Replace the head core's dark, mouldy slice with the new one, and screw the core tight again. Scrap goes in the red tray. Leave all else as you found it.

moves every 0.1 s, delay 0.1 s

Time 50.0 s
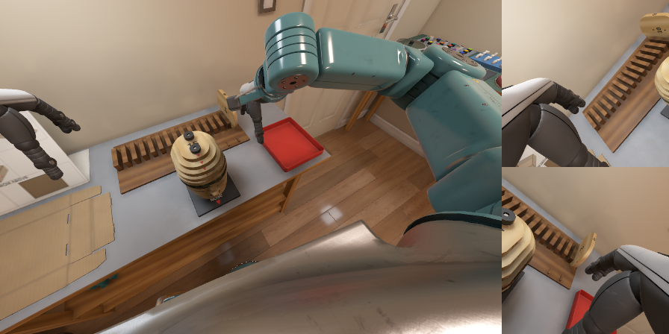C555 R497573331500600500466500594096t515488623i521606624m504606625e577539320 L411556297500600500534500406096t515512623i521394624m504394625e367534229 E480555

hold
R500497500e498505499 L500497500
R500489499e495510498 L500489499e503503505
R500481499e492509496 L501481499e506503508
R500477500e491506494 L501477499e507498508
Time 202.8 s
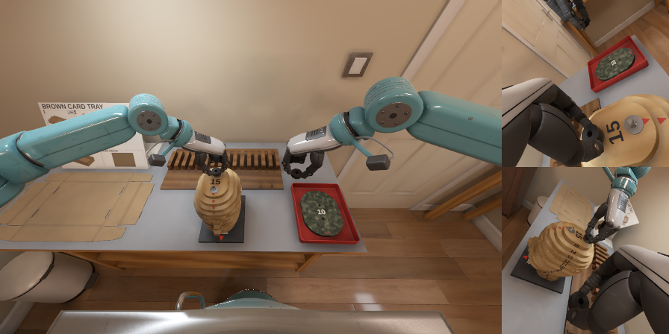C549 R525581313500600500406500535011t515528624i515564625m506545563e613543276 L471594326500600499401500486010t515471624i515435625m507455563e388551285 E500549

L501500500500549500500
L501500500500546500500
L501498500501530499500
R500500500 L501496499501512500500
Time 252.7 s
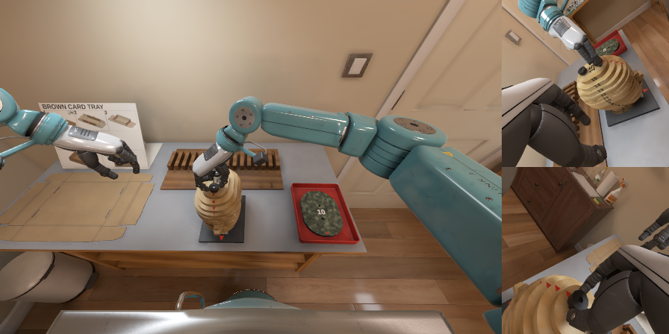C549 R471595313500600500404500471014t515527624i515568625m506543574e561549301 L416582315500600500406500467021t515478624i515428626m506456574e362541246 E500549

Rt503527490i504472489m500500497
R500500500500502500500t504527490i505473489m500500497
R500500500500509500500t505530487i506470486m500500497
R500500500500516500500t505533485i505467484m500500497
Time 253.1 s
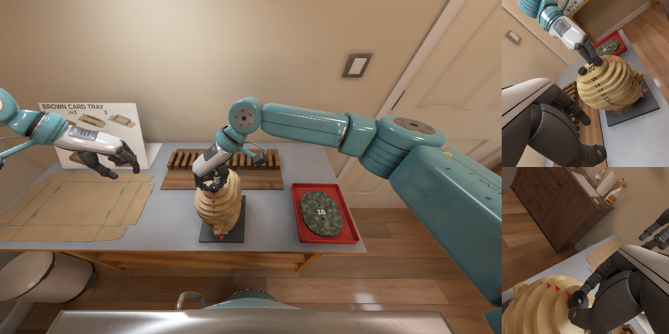C549 R471595313500600500404500472009t514530623i516565625m507544571e561549301 L416582315500600500406500467021t515478624i515428626m506456574e362541246 E500549

R500500499500518500500t506536482i502465481m500500497
R500499500500519500500i504464481m500500497
R500499501500519500500t510536482m500500497
R500499502500518500500t512536482m500500497e505489501
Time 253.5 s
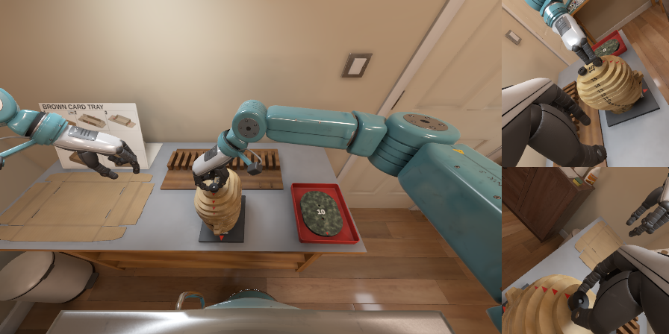C549 R471595312500600500400500499008t509531623i518564624m507544566e565547301 L416582315500600500406500467021t515478624i515428626m506456574e362541246 E500549

R500499502501513500500t515536482
R500499502501508500500m500501498
R501499503500504500500
Rt518537482i503466482m500501499
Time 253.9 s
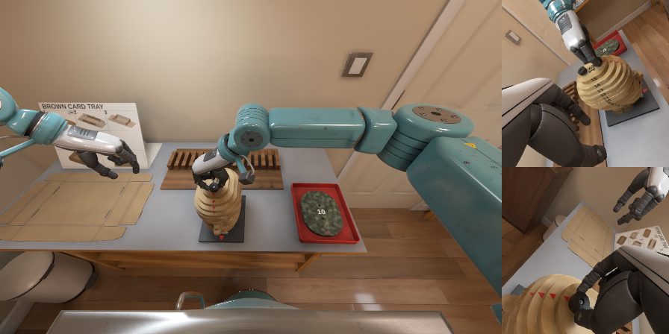C549 R470595312500600500401500514008t506531622i519564624m507544564e566544301 L416581315500600500406500467021t515478624i515428626m506456574e362541246 E500549

R501499503500502500500t519537481
hold
Rt521537481
R501499503501502499500
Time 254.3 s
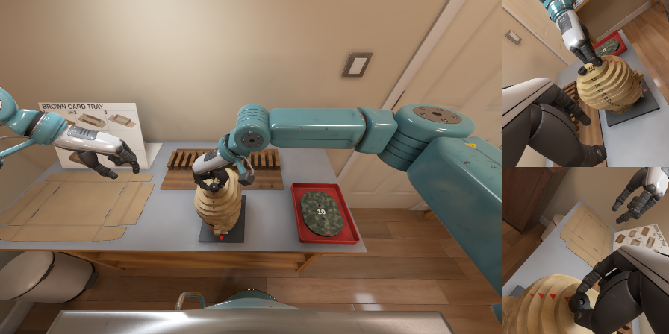C549 R471595312499600499401499515008t506531622i519564624m507545563e566544301 L416581315500600500406500467021t515478624i515428626m506456574e362541246 E500549

hold
R501500504501503500500
R501499505
R501499505500502500500
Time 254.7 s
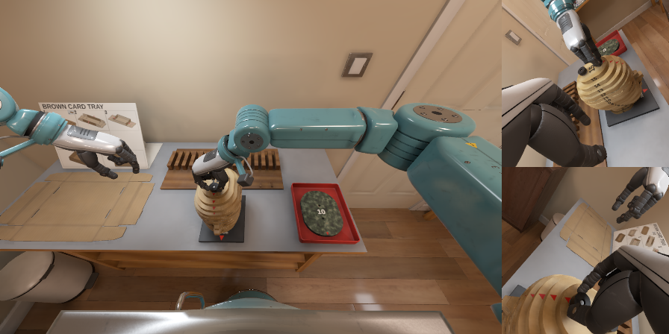C548 R471595312500600500401500517008t517531623i518564624m507545563e567544301 L416581315500600500406500467021t515478624i515428626m506456574e362541246 E500549

Rt510536481
hold
R501499505501503500500
hold
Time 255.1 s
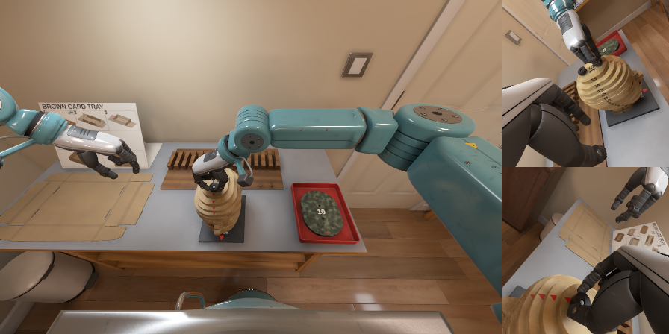C548 R471595312500600500402500517008t517531623i518564624m507545563e566544301 L416581315500600500406500467021t515478624i515428626m506456574e362541246 E500549

hold
R501499505500502500500
hold
hold
R501499505501503499500
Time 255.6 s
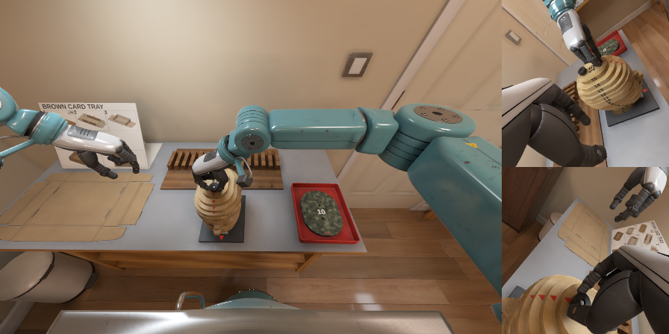C548 R470595312499600499402499519008t517531623i518564624m507545563e567544301 L416581315500600500406500467021t515478624i515428626m506456574e362541246 E500549

hold
hold
R500500501500500500500
hold
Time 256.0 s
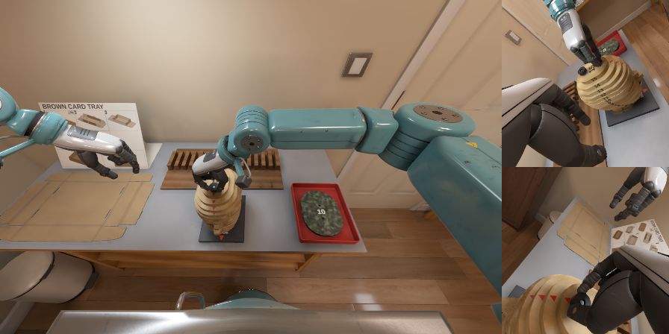C548 R470595311500600500402500519008t517531623i518563624m507545563e566544301 L416581315500600500406500467021t515478624i515428626m506456574e362541246 E500549

hold
hold
hold
Rt510534484i504469484
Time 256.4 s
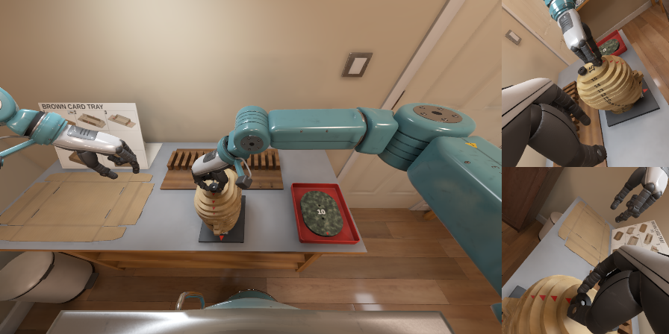C548 R470595311499600499402499518000t525545618i518557623m507545563e566544301 L416581315500600500406500467021t515478624i515428626m506456574e362541246 E500549

Rt497502500i501491497
Rt491474511i500511504
Rt490473510i500511503
Rt491479506i500508501
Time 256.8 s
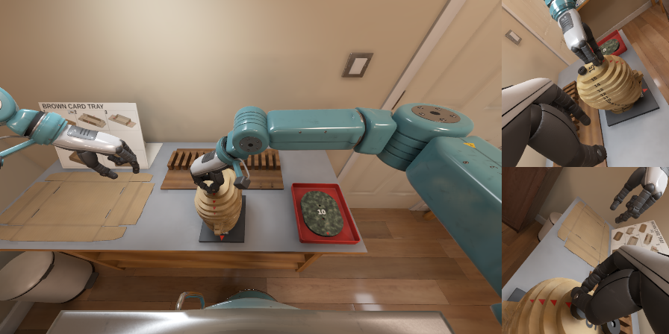C548 R470594311499600500402499519000t525544619i518562624m507545563e566544302 L416581315500600500406500467021t515478624i515428626m506456574e362541246 E500549

Rt493485503i500505500
Rt493486503i500504500
R502496504500498500500t492484503i499505501m500499505
R501484505500494500500t492486502i498506501m500498507
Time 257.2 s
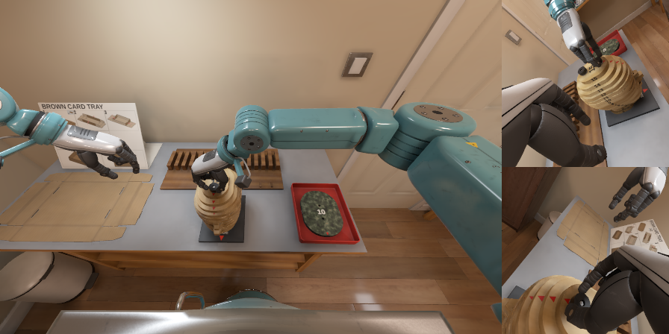C549 R470594312500600500402500519016t518526623i517569625m507544564e566543301 L416581315500600500406500467021t515478624i515428626m506456574e362541245 E500549

R500483512500484499500t496493502i498505501m500498507
R500491521500472499500t500500501i499502500m500500506
R500499527500465500500t501503500i499499500
R500502529500461500500t501503500m500501503
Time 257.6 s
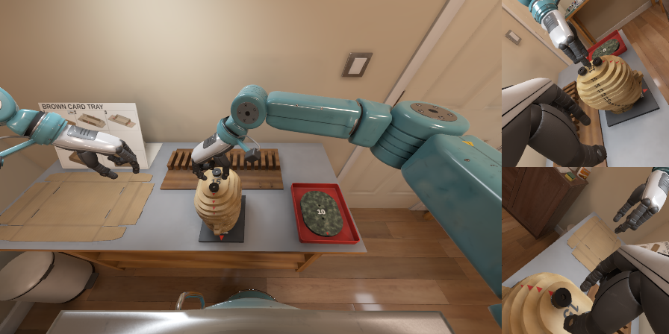C549 R471590320501600500401501484023t514520625i515572625m507543573e561545302 L416581315500600500406500467021t515478624i515428626m506456574e362541246 E500549

R500505524501466500500
R500513513501480501500
R501517506501493500500
R501511502
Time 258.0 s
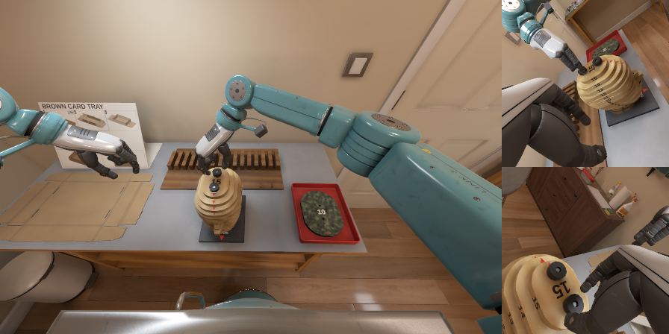C549 R471594326500600500411500454021t515522625i515572625m507544574e549549301 L416581315500600500406500467021t515478624i515428626m506456574e362541246 E500549

hold
hold
R500500500500500500500
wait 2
Rt500505500i500496500
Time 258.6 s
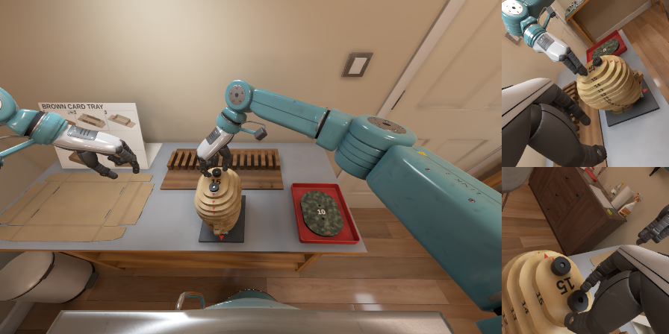C549 R471595326500600500412500453021t515522625i515572625m507544574e549549301 L416581315500600500406500467021t515478624i515428626m506456574e362541246 E500549

Rt500510500i500490500
Rt501508499i501493499
Rt502521493i503479493m500500497
Rt504534485i506466484
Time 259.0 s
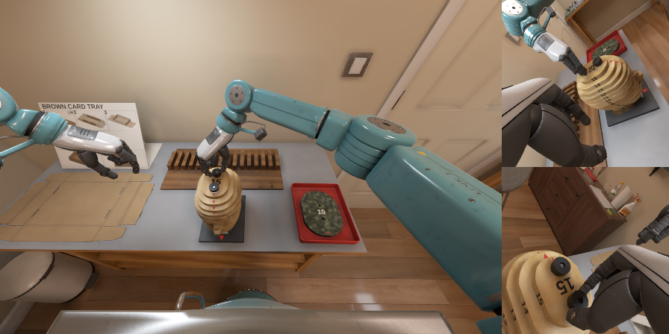C549 R471595326500600500412500453011t515529624i515566625m507544573e549549301 L416581315500600500406500467021t515478624i515428626m506456574e362541246 E500549

Rt505539480i508461479m500500497
R501499500500505500500m500500497
R500499500500519500500t505539480i508460478m500500497
R500499500500532500500i508460479m500500497e531494502
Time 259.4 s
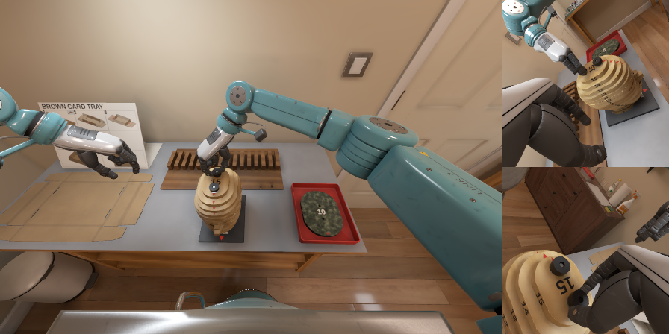C549 R471595326501600500407500464009t515531624i515565625m507544569e553549301 L416581315500600500406500467021t515478624i515428626m506456574e362541245 E500549

R500499501500537500500m500500497
R500499501500538500500
R500499501500538501500t506538481i507461480m500500497
R500499501500538501500
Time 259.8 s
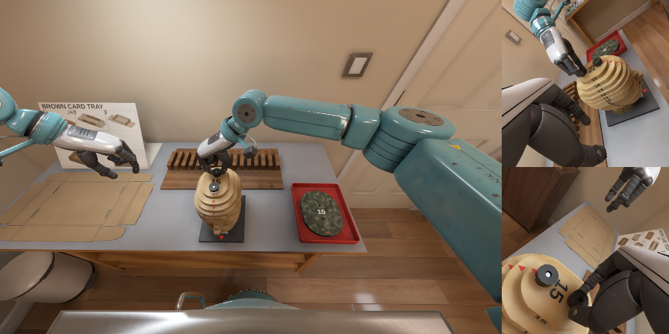C549 R471595326500600500402500518009t514531624i516565625m507544566e563544302 L416581315500600500406500467021t515478624i515428626m506456574e362541246 E500549

R500499501500537500500
R500499501500538500500t506537482i506463481m500501498
R500499501500538500500t506536483i506464482
R500499501500538500500i506465482e484494501
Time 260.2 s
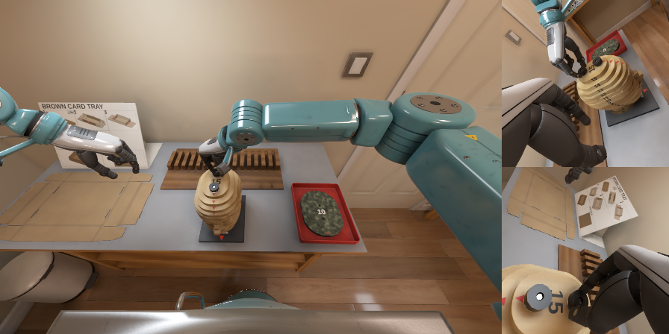C549 R471595326500600500421500561009t514531624i516565625m507544563e563540302 L416581315500600500406500467021t515478624i515428626m506456574e362541246 E500549

R500499501500538500500t507535484i506465483
R500499502500538500500
R500499502500538500500i506466484
R500499501500538500500
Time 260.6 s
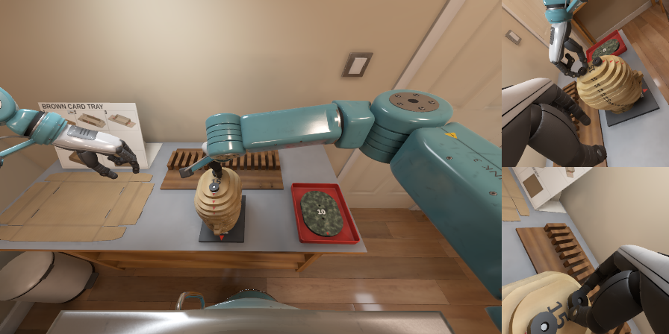C549 R471595326500600500470501595010t514530624i515564625m507545563e552539302 L416581315500600500406500467021t515478624i515428626m506456574e362541246 E500549

R501499501500538500500t506534485i506469485e468511496
R500499501500532500500
R501499501500518500500
R501499501t507533485i506469486
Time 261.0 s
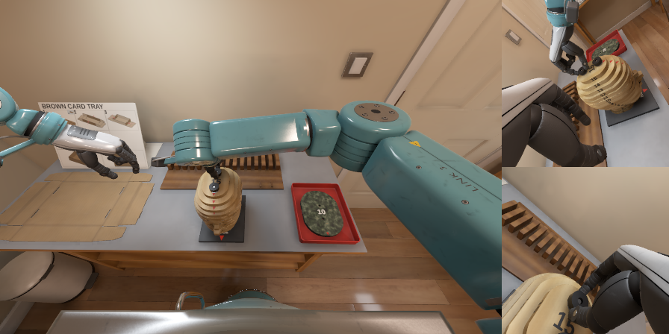C549 R471595326500600500512500599010t514530624i515564625m507545563e542543301 L416581315500600500406500467021t515478624i515428626m506456574e362541246 E500549

R501499501500501500500i506470486
hold
Rt503521493i503481493
Rt500504499i500497499
Rt500499500i500501500
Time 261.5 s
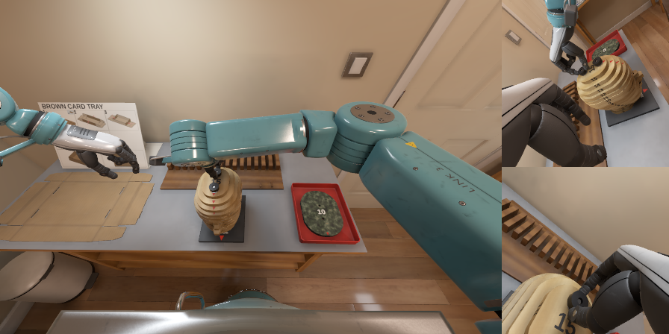C549 R471595326500600500513500599011t514529624i515564625m507545563e541543300 L416581315500600500406500467021t515478624i515428626m506456574e362541246 E500549

Rt500499500i500502500
Rt500499500i500502500
Rt500499499i500502500
Rt500494499i500506500m500499503
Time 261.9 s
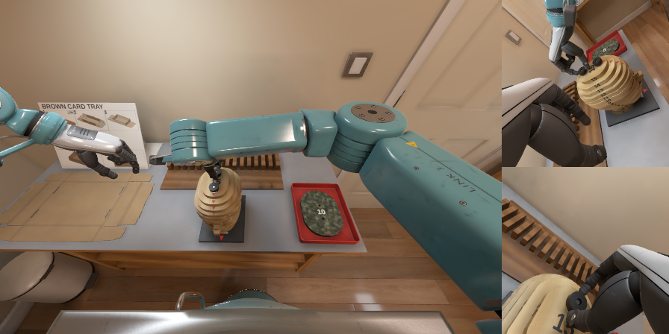C549 R471595326500600500513500599016t514525624i515566625m507545563e541543300 L416581315500600500406500467021t515478624i515428626m506456574e362541246 E500549

Rt501495500i500504501m500499507
Rt501497500i500503500m500498507
Rt501500500i500501500m499500506
R500501500500492500500m499500505
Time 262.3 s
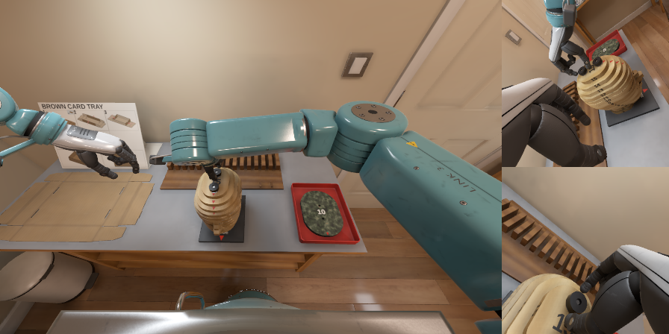C549 R471595326500600500513500599021t515521624i515571625m507543570e541543300 L416581315500600500406500467021t515478624i515428626m506456574e362541245 E500549

R500501500500473500500m500500502
R500500499500456500500m500500502
R501499499500449500500e542497503
R500499500500448500500
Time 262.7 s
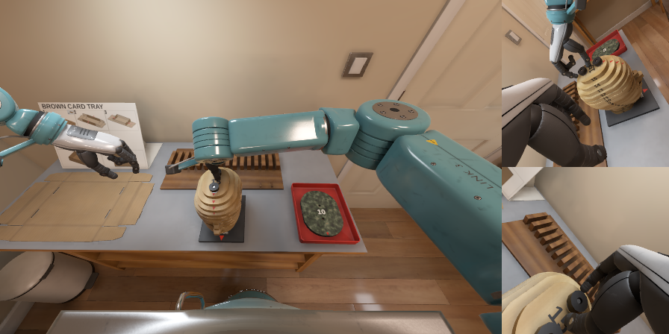C549 R471595326501600500461500592021t515521624i515571625m506543573e554542302 L416581315500600500406500467021t515478624i515428626m506456574e362541245 E500549

R500500500500449500500
R500501500500451501500e522497499
R500500501499454501500
R500499501499457501500
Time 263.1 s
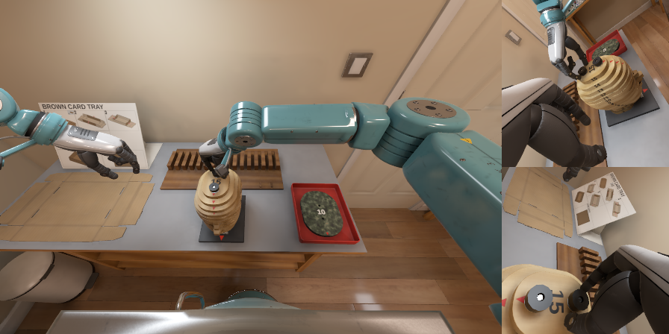C549 R471595326501600500410501544021t515521624i515571625m506543574e564541302 L416582315500600500406500467021t515478624i515428626m506456574e362541246 E500549

R499500500500457500500
R499500500501457500500
R500500500500455500500
R500500500500451500500
